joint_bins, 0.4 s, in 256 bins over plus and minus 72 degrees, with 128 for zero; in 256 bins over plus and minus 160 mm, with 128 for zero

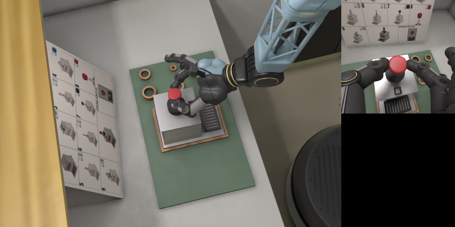R joints -12 49 -10 126 2 -44 94, 762 9 230, 77 -4 -64, 1 -100 8, 28, tips 0 -27 175, 30 95 176, 0 24 177, -30 95 176. Torso joints 772. Camera 670 555 1307, 9 -41 -91, -100 -6 -7

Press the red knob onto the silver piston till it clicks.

128 132 127 126 128 126 129 22 128 128 128 128 128 128 128 128 128 128 128 128 127
